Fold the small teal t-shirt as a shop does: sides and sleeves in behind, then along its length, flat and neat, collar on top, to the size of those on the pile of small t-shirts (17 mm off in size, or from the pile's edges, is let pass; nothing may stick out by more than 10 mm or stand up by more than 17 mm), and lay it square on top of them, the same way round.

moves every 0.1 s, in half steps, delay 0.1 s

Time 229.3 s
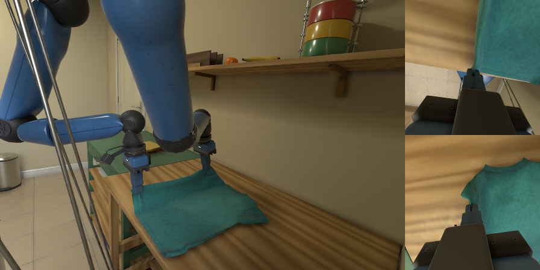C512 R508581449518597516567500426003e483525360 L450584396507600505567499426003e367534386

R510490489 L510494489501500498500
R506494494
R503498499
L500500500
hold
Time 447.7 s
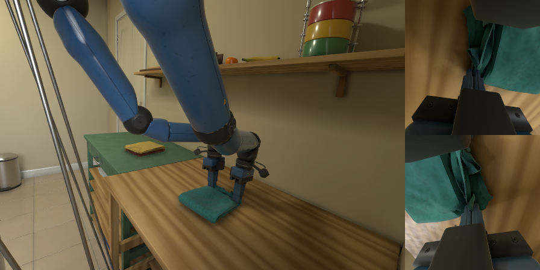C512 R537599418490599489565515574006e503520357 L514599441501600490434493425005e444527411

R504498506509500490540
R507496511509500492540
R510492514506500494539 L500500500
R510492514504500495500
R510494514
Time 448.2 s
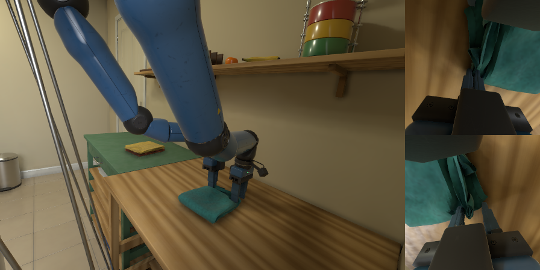C512 R539597420497600497566504575045e501523355 L514599441500600490434493425005e444527410

R508498513499500502500
R505500510 L500498500
R503500505
hold
hold
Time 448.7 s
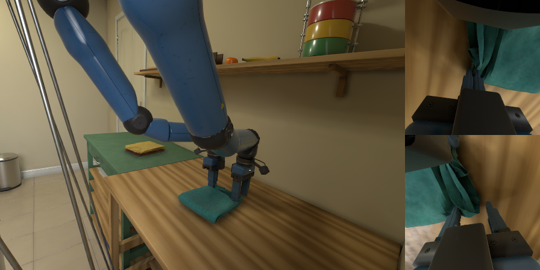C512 R540597423497600496566505575058e503520358 L514598441500600490434493425005e444527410

hold
hold
hold
hold
R502498501e500514500 Le496518499
Re499530497 L498498499e495532496
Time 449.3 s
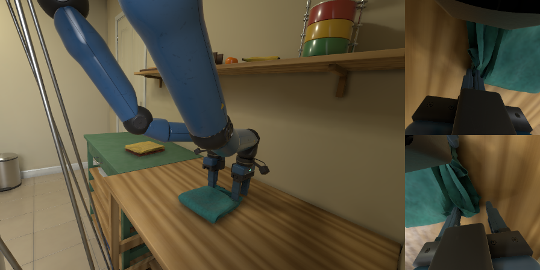C512 R540597423497600496566505575058e503521358 L514598441500600490434493425005e444528410

Re497538497 Le496536499
Re497538497 Le498536499
R498500499e498538499 Le498536499
R498500499497500501500e500532500 L501502498e500532500
Re499524502 Le500526500
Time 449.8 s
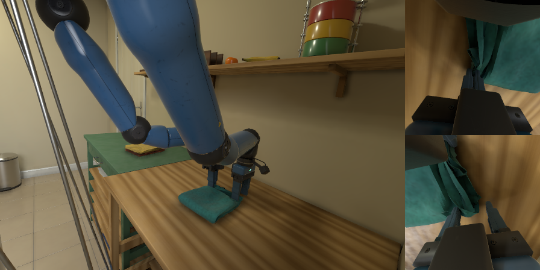C512 R541597423497600496566505575058e502531356 L514598441501600490434493425005e443538410

R500500500500500500500
L500500500
hold
hold
hold
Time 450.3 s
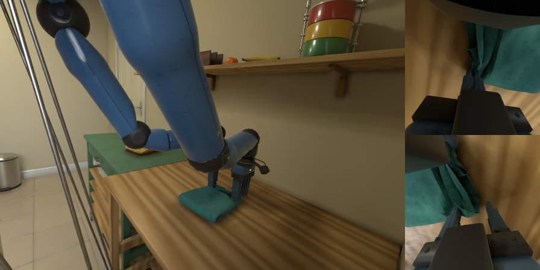C512 R541597423496600496566506575058e502533356 L514598441500600490434493425005e443540410

R499506502494500504500
R500512500488500511500 L500502500
R500514500487500513500
R500514500489500509500 L500504500
R500508500494500504500
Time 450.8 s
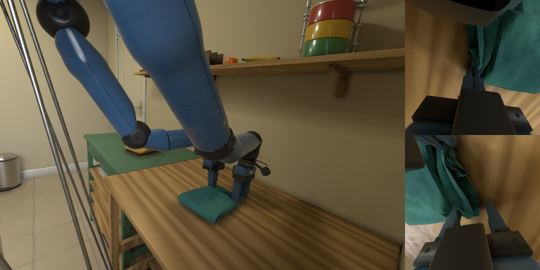C512 R541600423489598487565517574058e507526363 L514599441500600490434493425005e443540410

R498504499
hold
L500502500
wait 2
R499504497497500501494
R499504497497500501488 L500502500
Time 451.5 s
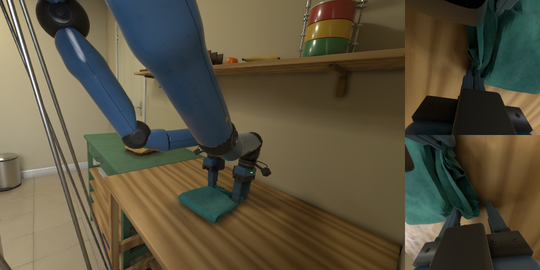C512 R541600423488598487565518574058e508525364 L514599441501600490434493425005e443540410

R497504497497500503500
R496504494497500503482
R492504491496500505500
R492502491494500504488
R494502494494500504500
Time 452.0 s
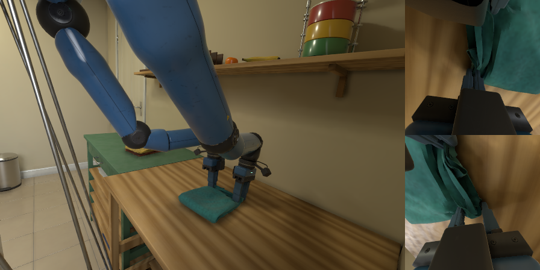C512 R540600422486598484564522573034e508523365 L514599441500600490434493425005e443540410

R496502494494500504500
R494502494494500506500
R494502492494500506500
hold
R496504494497500501500
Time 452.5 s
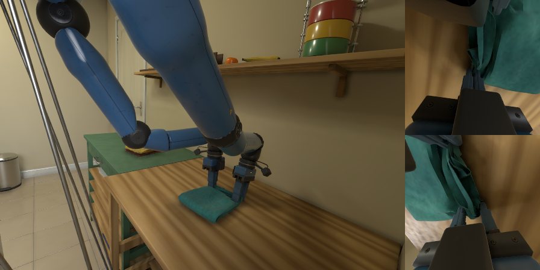C512 R539599421482596479563528572034e510520368 L514599441500600490434493425005e443540410

hold
hold
R497504495497500501510
hold
hold
hold
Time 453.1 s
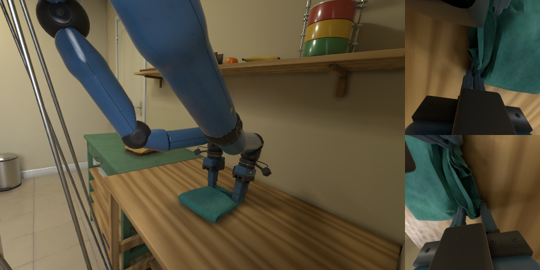C512 R538599421481596478563529572041e510520368 L514599441501600490434493425005e443540410

hold
R501506498503500499500
R497506497506500496500
R497508497506500494500
R499508497506500494493
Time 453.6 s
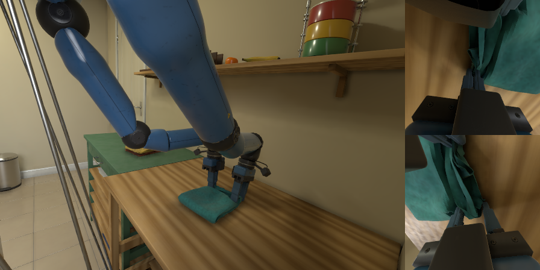C512 R538599420484597481564525573044e507525364 L514599441500599490434493425005e443540410

R499506497506500496500
R499506497501500498490
R497504497497500503490
R497502497494500504490
R496502494494500504500
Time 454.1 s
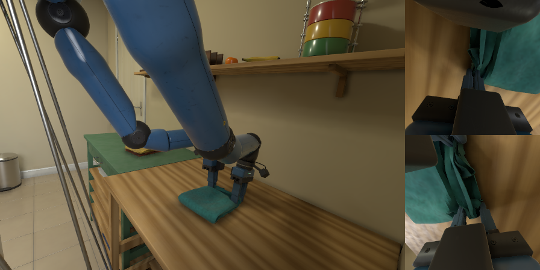C512 R537600420485597483564523573026e507526363 L514599441500600490434493425005e443540410

R496502494494500506495
R496502494491500508500
R496502494491500508493
R497502495491500510500e518468527
R496502494488500511494
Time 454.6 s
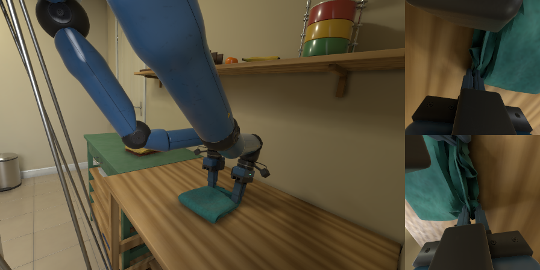C512 R536600418479595476562532571015e510520368 L514599441500600490434493425005e443540410

R494502494491500508500
R494504492495500503495
R496506492497500501495
R497506495
hold
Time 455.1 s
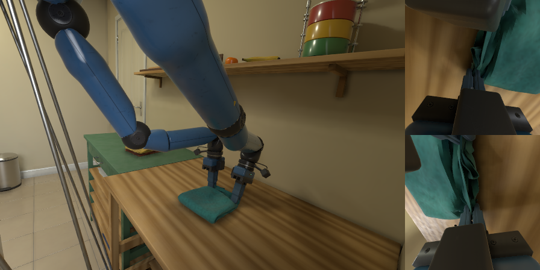C512 R535600417474592470561539569008e512514372 L514599441500600490434493425005e443540410

hold
hold
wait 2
R501502498505500497500 L500496500
R501494498509500492500 L500490500
R499490497511502491500 L500488500503500499500
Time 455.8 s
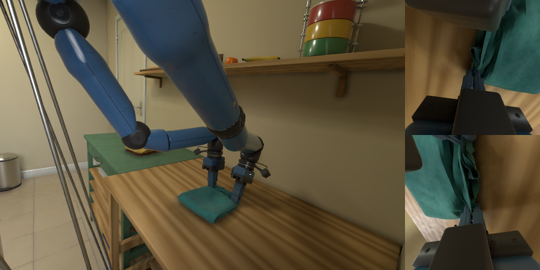C512 R535599417475593472561537570008e510521367 L514598441501600490434493425005e443540410

R499488497511502491500 L499486497
R499486497511500491500 L497486497
R498486499513500492500 L497486497501500498500
R498486499513500492500 L498486499
R501486498511500491500 L498486499503502499500
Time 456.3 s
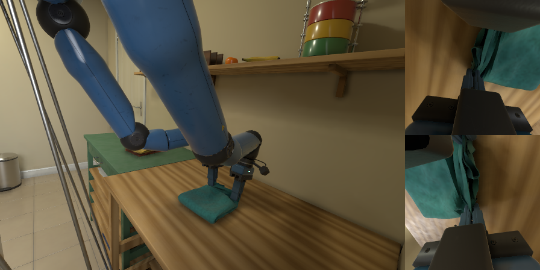C512 R535596417483597483564524573008e503532357 L514594441502600492434495425005e441541409

R499486497511500491500 L499484497505500497500
R497486497513500492500 L497484495506500496500
R497486497513500492500 L497484497506500496500
R499486497513500492500 L497484497506500496500
R499488497513500492500 L497484497506500494500
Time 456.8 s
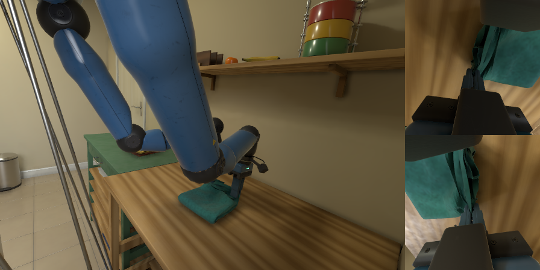C512 R535592416491600495566509575008e499539349 L513590440505600496434500425005e439543407

R497490497513500492500 L497484497506500494500
R496492499508500494500
hold
R502500501 L500500500
hold
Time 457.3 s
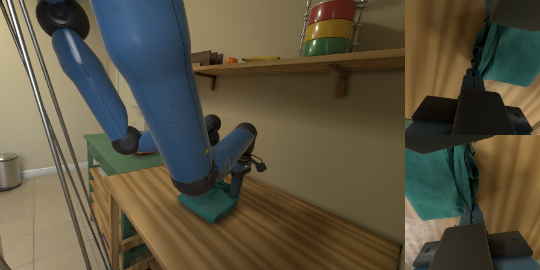C512 R534590416496600503566500575007e496541346 L512588439508600499434505425005e437544405

hold
hold
R498498499
R498498499
hold
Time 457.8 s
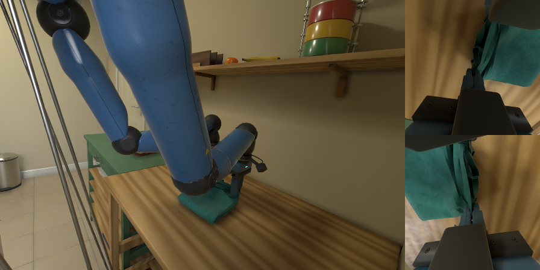C512 R534590416496600503566500575007e496541346 L512588439508600499434505425005e437544405

hold
hold
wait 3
R497486495509500492500 L496484494504500495500
R492474491517500487500 L492472491509500492500
R489470488515500486500 L489468488511500493500
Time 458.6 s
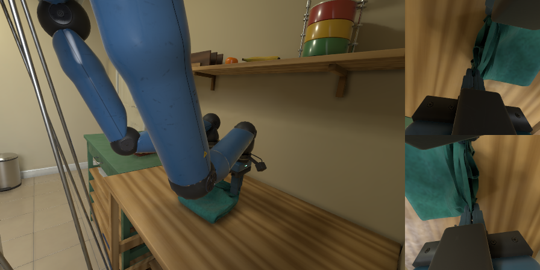C512 R534587415501600509566493575007e493544341 L512585439511599502434509425005e435545404

R491470489512500489500 L489466488509500492500
R492470491509500492500 L489468490509500492500
R494472494509500492500 L490470491509500492500
R494472494509500490500 L492470491509500490500
R492470491509500490500 L492468491509500490500
